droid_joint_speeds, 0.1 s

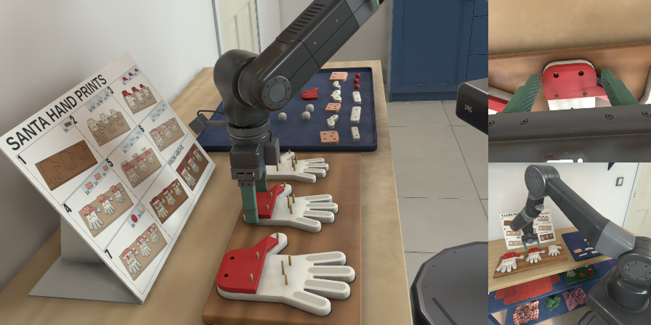R joints -16 66 56 0 59 40, 707 123 45, 0 0 -100, -41 -91 0, 84. Torso joints 455. Base. Camera 837 841 497, -14 -88 -46, -97 21 -10

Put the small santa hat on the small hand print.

[0.01, -0.07, -0.01, 0.00, 0.08, -0.01, 0.24, 0.000, 0.000, 0.000, 0.00]
